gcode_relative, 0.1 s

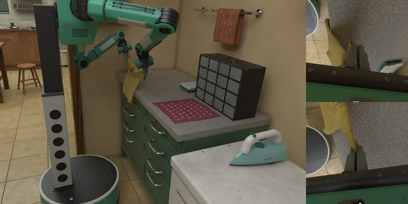R 470 -68 1060, 27 36 -89, 96 -10 25, 2. L 474 318 1064, 27 -27 -92, 96 0 29, 3. Base. Camera -110 -1506 1485, 38 84 -38, 92 -39 5

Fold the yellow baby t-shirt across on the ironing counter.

T1 G91 G1 X0.9 Y-0.2 Z-0.5 A0.0 B0.0 C0.0 S0.0
T2 G91 G1 X0.9 Y-0.2 Z-0.4 A0.0 B0.0 C0.0 S4.4
